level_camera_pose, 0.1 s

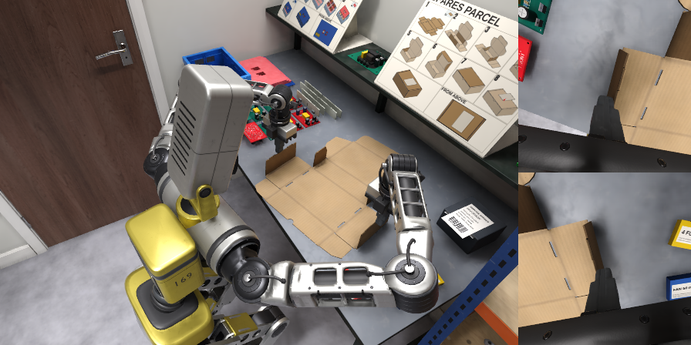R 315 794 583, 0 100 1, 65 1 -76, 0. L 47 801 893, 0 100 0, 65 0 -76, 0. Base. Camera 876, -2 71 70, 100 3 0
R579698396500600501565501424000 L512700473500600500565500424000 B500500500

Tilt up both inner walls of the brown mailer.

R581701393500600500565500424001 L510701475500600500565500424000
